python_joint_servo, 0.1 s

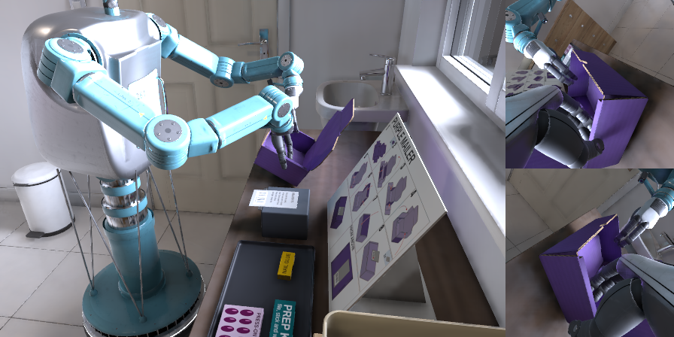R joints 67 20 -60 78 74 -69 -47, 554 -38 88, 15 -6 -99, 1 100 -6, 40, tips 15 20 124, 21 74 125, 4 75 125. L joints 53 33 -34 81 80 -80 -72, 560 196 94, 20 -4 -98, 3 100 -4, 8, tips 16 -38 122, 21 -59 124, 4 -62 123. Torso joints 265. Base. Camera 657 -1038 586, -17 87 -46, 98 18 -4
right.servo_j([1.169, 0.346, -1.043, 1.369, 1.286, -1.207, -0.816])
right.gripper.move(0.040)
right.move_thumb(0.015, 0.020, 0.124)
right.move_index(0.021, 0.074, 0.125)
right.move_middle(0.004, 0.075, 0.125)
left.servo_j([0.931, 0.584, -0.592, 1.406, 1.404, -1.395, -1.249])
left.gripper.move(0.008)
left.move_thumb(0.016, -0.038, 0.122)
left.move_index(0.021, -0.059, 0.124)
left.move_middle(0.004, -0.062, 0.123)
torso.move(0.265)
base.move(0.000, 0.000, 0.000)

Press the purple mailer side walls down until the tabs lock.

right.servo_j([1.142, 0.394, -1.016, 1.416, 1.304, -1.180, -0.841])
right.gripper.move(0.032)
right.move_thumb(0.015, 0.024, 0.124)
right.move_index(0.021, 0.070, 0.125)
right.move_middle(0.004, 0.071, 0.125)
left.servo_j([0.931, 0.584, -0.593, 1.405, 1.403, -1.395, -1.249])
left.gripper.move(0.015)
left.move_thumb(0.015, -0.033, 0.124)
left.move_index(0.021, -0.059, 0.125)
left.move_middle(0.004, -0.063, 0.125)
